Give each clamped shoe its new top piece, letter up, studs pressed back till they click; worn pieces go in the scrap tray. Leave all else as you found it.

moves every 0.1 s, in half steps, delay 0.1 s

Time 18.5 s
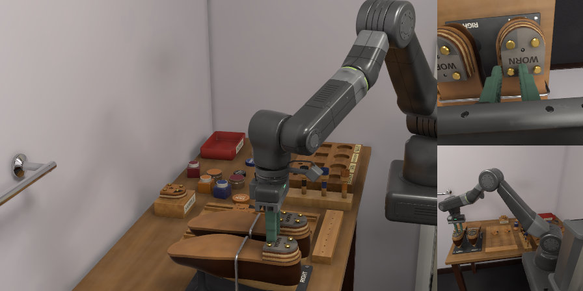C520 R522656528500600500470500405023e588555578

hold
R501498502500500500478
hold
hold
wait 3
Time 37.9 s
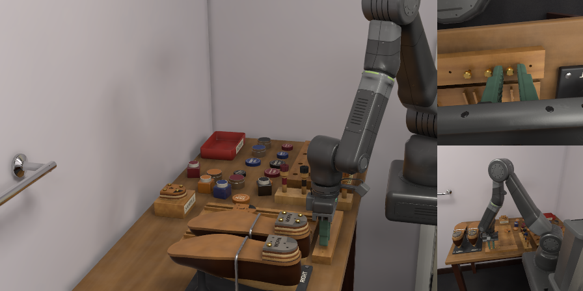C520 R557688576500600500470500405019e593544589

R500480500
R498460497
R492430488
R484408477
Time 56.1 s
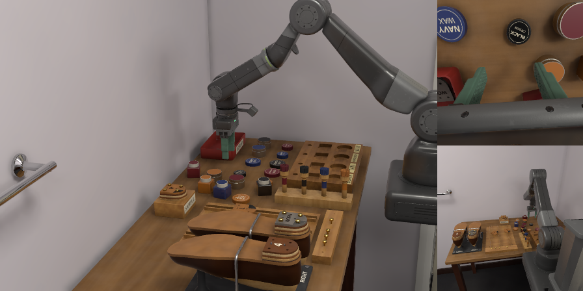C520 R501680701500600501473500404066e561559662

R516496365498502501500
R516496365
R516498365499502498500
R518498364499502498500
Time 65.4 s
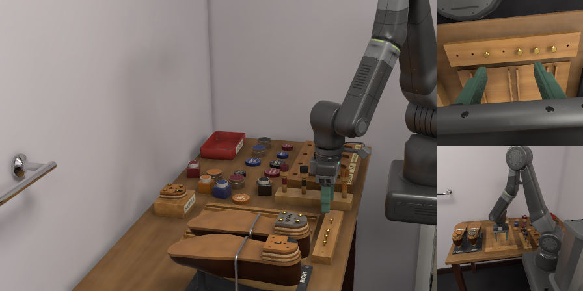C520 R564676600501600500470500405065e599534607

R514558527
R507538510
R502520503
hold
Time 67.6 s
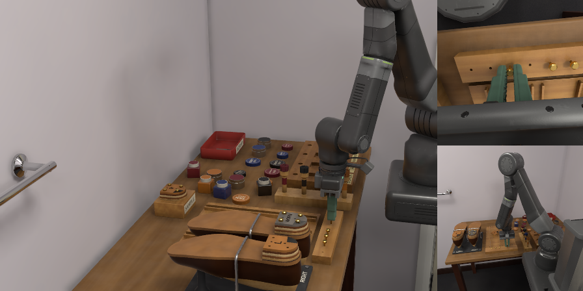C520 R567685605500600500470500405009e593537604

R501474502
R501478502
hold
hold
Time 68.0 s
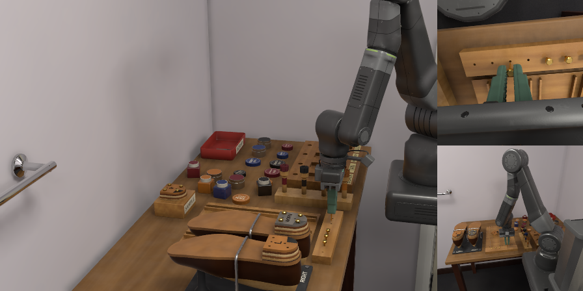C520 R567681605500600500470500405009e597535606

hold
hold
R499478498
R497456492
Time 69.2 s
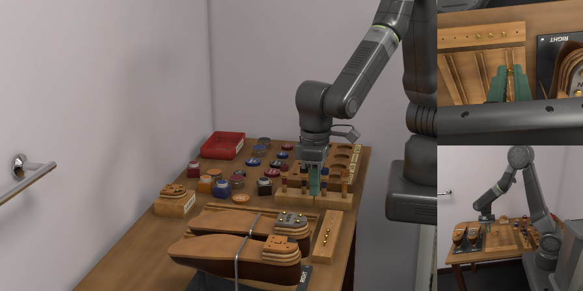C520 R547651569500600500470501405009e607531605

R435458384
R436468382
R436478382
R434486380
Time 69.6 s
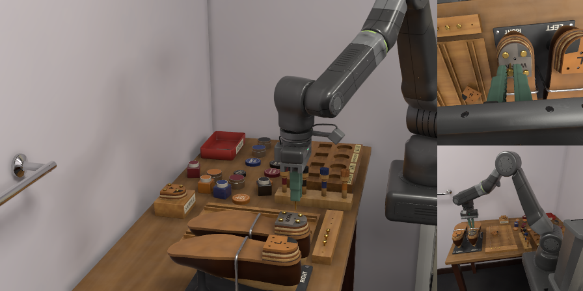C520 R533644543501600501470501405009e598540591

R434496383
R439504394
R458516425
R477524460
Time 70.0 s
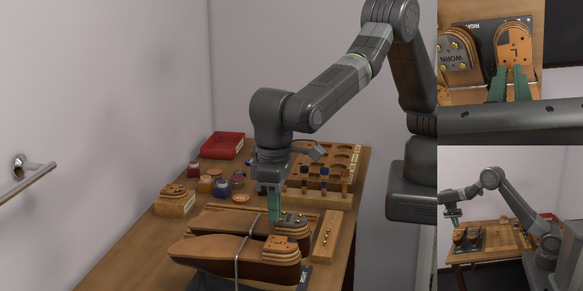C520 R521645521501600501470501405009e589556577

R493516486
hold
hold
hold
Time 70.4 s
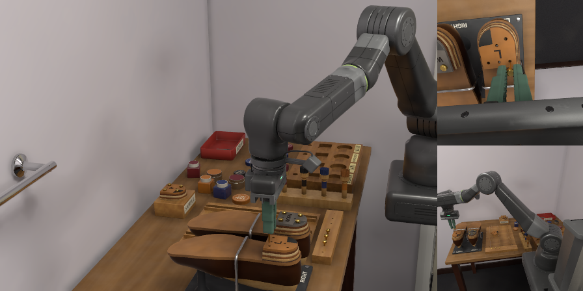C520 R520647519500600500470500405009e588558575

R501504502
R501512502
R501522502
R501530502
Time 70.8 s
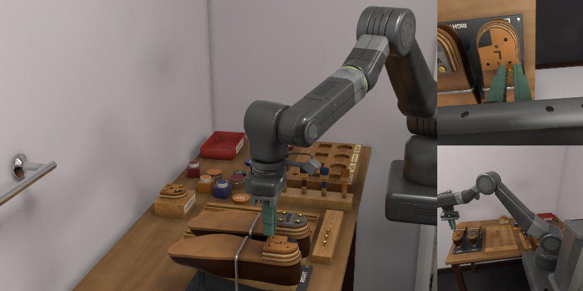C520 R520650519500600500470500405009e587559574

R501532502
R501528502
R501514502
R502504503
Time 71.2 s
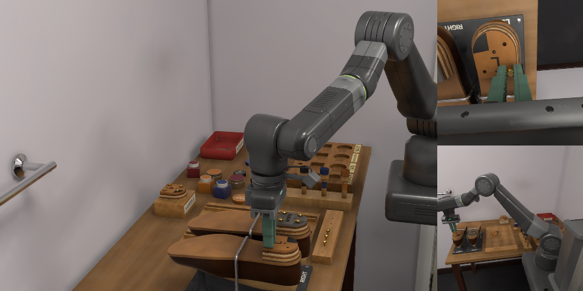C520 R520656519500600500470500405009e586561573

hold
hold
R501500502500500500510
hold
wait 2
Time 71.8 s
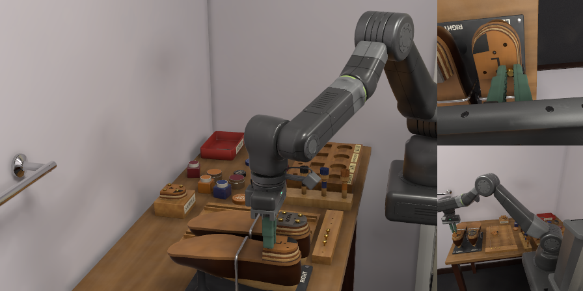C520 R520656519500600500470500405016e586561573

R501496502
R503478505
R509460513
R529454543
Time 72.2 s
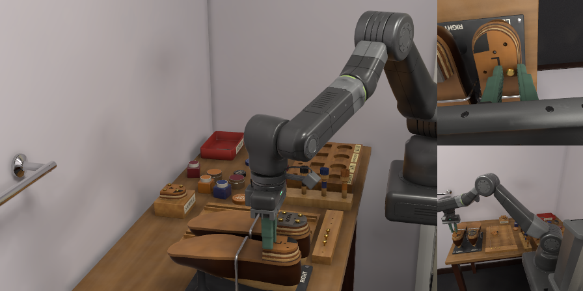C520 R520653520500600500470500405019e587559575

R552460576
R569476600
R577496612
R578514614
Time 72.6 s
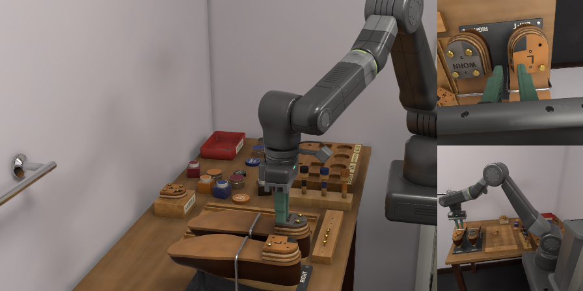C520 R531647536500600500470500405019e597542589

R575528613
R571548607
R565566598
R557578582
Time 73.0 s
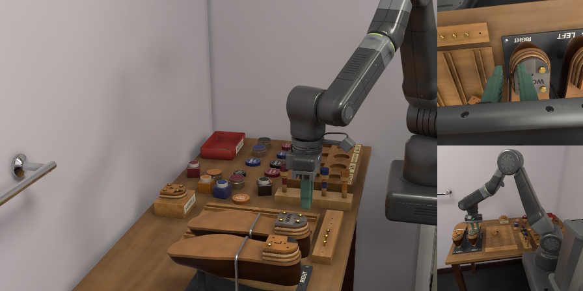C520 R547655560500600499470500405019e604534599

R546584568
R536584553
R527582542
R518578529
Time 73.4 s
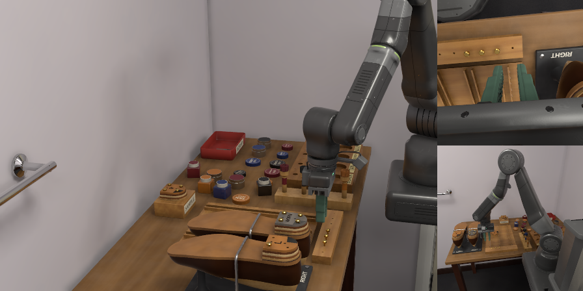C520 R556673573500600500470500405019e599538595

R511572516
R506552508
R502530503
R502512503
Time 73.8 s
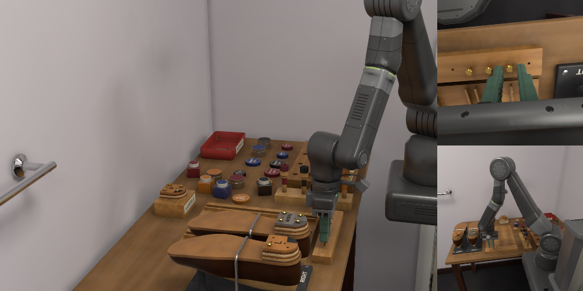C520 R557687576500600500470500405019e593544589

hold
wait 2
R500500500
hold
hold
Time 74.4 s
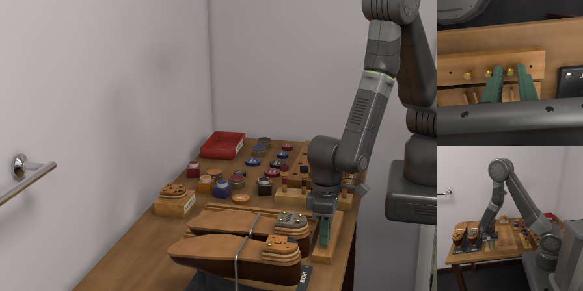C520 R558688576500600500470500405019e593544589

R501500502
hold
hold
R501498502498500501481
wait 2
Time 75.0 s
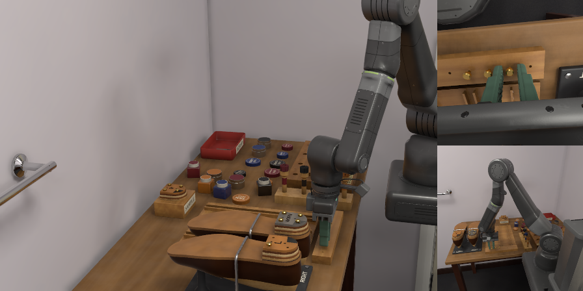C520 R558688576500600499470499405019e593544589

hold
hold
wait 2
R501492502
R501486502
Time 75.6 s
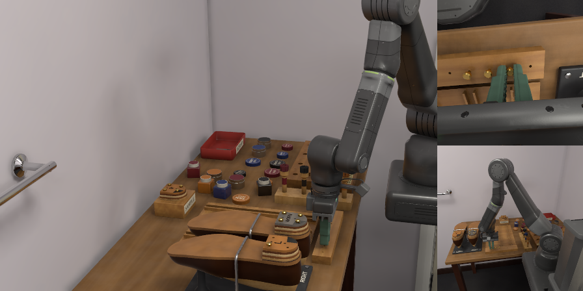C520 R558687576500600499470499405010e593544589

R501480502
R501478502
R501476502
R501476502
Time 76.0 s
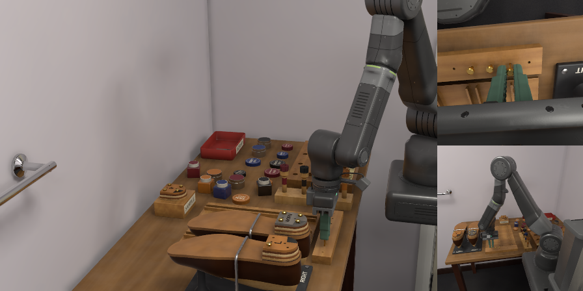C520 R558683576500600499470499405010e596541592

R501482502
hold
hold
hold
hold
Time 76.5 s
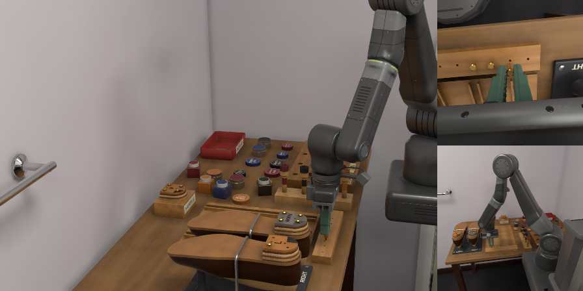C520 R558681576500600499470499405010e597540593

R500482500
R499460498
R495432489
R489412474
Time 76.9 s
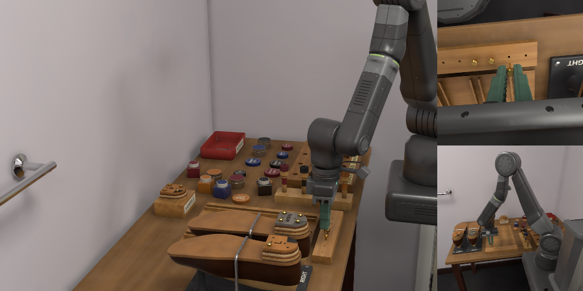C520 R557673575500600499470499405010e601536598

R477402453
R467404435
R461412418502500499500
R455420407
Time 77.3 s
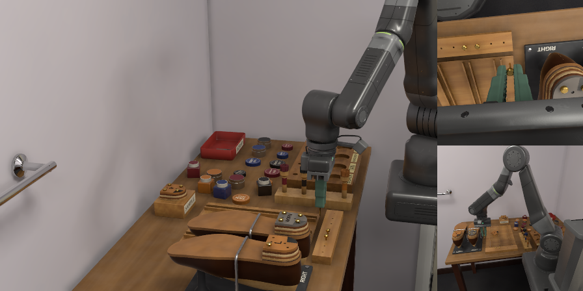C520 R551653561500600500470500405010e607532601

R451436400
R446452394
R445472388
R443488386
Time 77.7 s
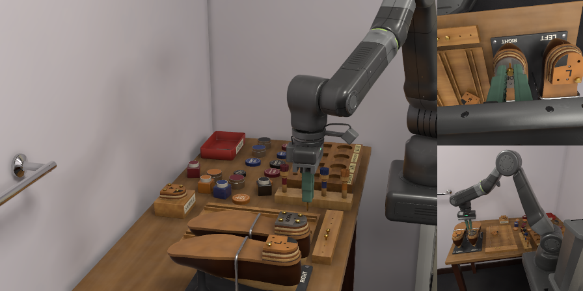C520 R539642539500600501470501405010e602539590

R447504391
R453516404
R467526435
R485530467
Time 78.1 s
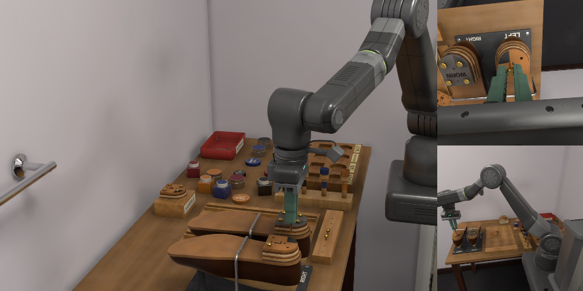C520 R529645518501600501470501405010e594553576

R496518491
hold
R502500503
hold
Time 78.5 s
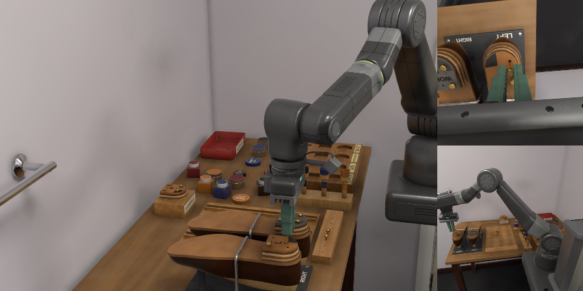C520 R529647517500600500470500405009e593554575

R501500502
R501504502
R499512503
R499522503
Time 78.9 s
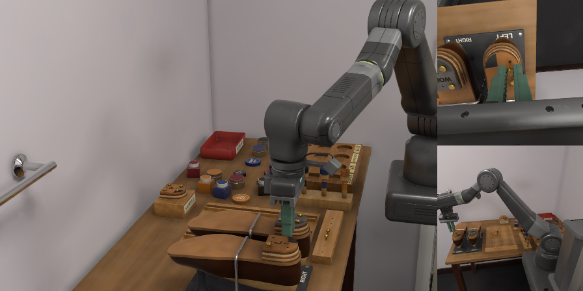C520 R529649517500600500470500405009e592555575

R501528502
R501530502
R501528502
R501518502
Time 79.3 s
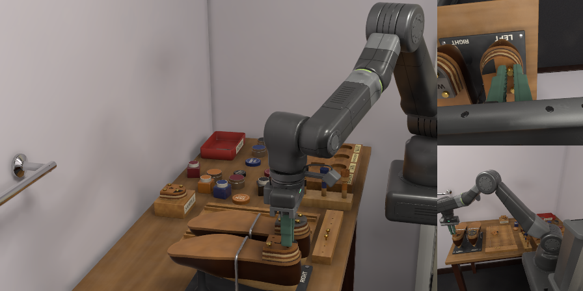C520 R529655517500600500470500405009e591557573

hold
hold
R501500502500500500510
hold
hold
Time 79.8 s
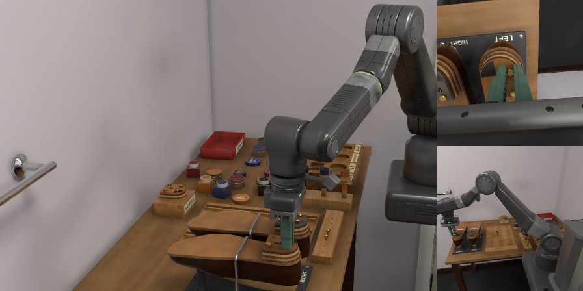C520 R529656517500600500470500405014e591557573

hold
R502488503
R503472505
R514460527
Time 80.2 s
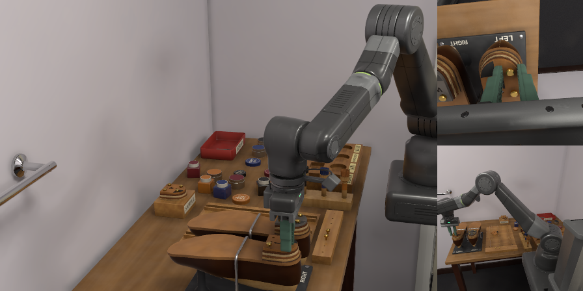C520 R529655517500600500470500405020e592556574

R529458560
R544468591
R553486609
R557506618
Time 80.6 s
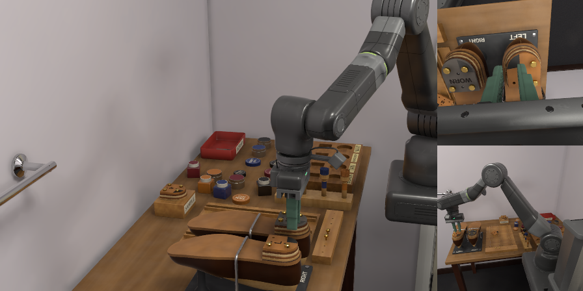C520 R535648531500600500470500405020e599543586

R557520621
R556534617
R554548611
R550564604
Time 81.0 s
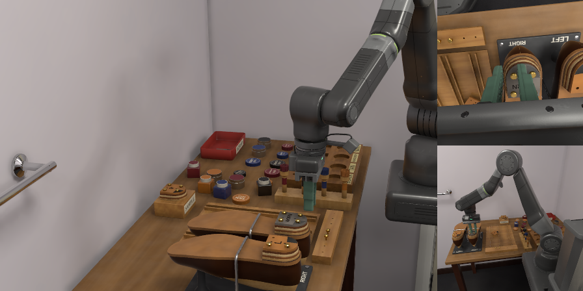C520 R547653556500600500470500405020e605534598

R545578598
R541588588
R537592579
R529588560
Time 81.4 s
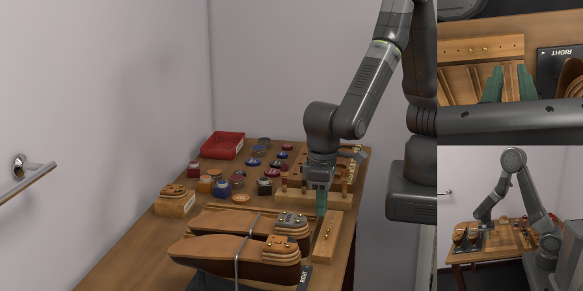C520 R556671576500600500470500405020e601536599

R519578538
R509560520
R504540509
R502520503
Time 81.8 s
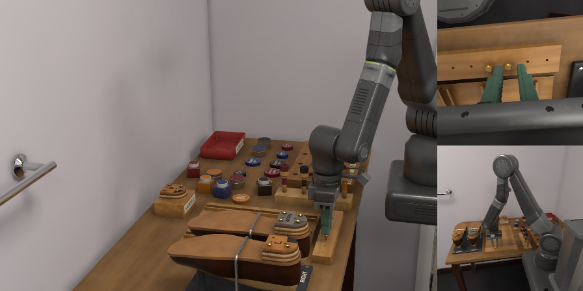C520 R560686583500600500470500405020e593542593

hold
hold
hold
R501500502500500500481
hold
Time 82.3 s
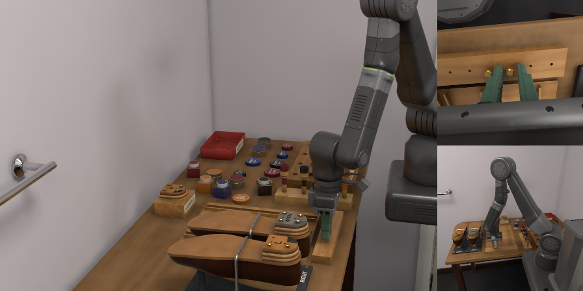C520 R560688583500600500470500405020e592543592

hold
hold
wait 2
R501494502
R501488502
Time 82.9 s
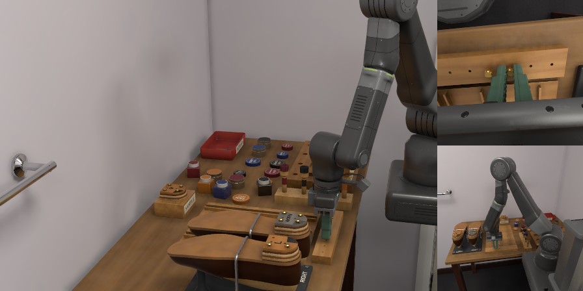C520 R560688583500600500470500405010e593543592

R501484502
R501480502
R500476500
R503474501
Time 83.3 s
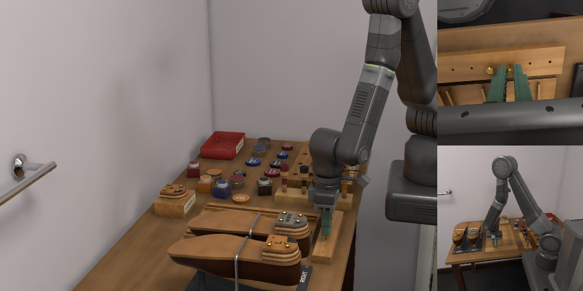C520 R560684583500600500470500405010e595540595

R503478501
R501488502
hold
hold
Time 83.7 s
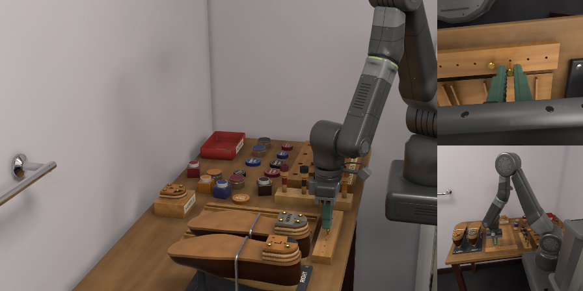C520 R560681583500600500470500405010e597538596

hold
hold
R500478500
R498452494
R490422478
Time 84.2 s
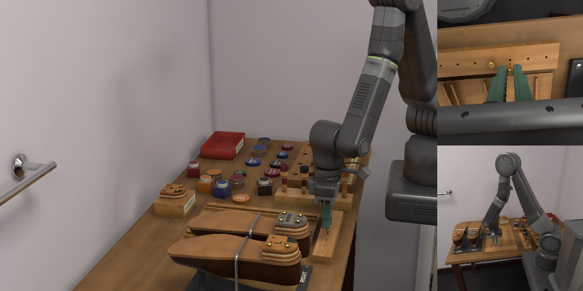C520 R559678583500600500470500405010e600536599

R479404456
R466398429
R455402410
R447414395
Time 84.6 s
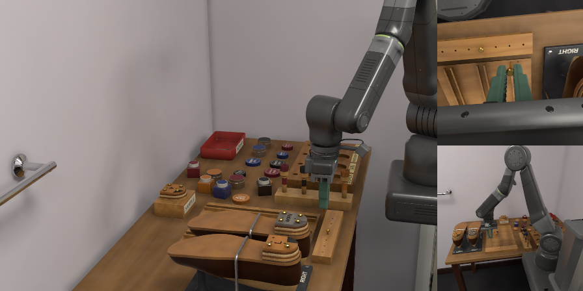C520 R554658571500600500470500405010e608531603

R445426388
R441446378
R438462375
R438484375498498501500
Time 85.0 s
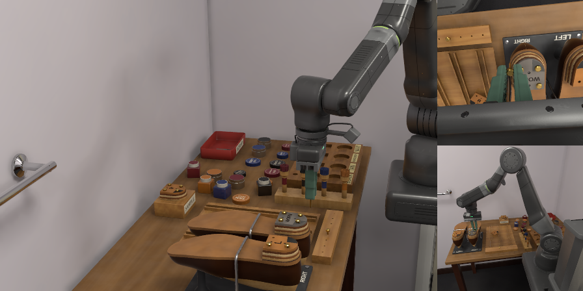C520 R542644546500600501470501405010e603538593

R442502384
R461522418
R481532458
R494522487
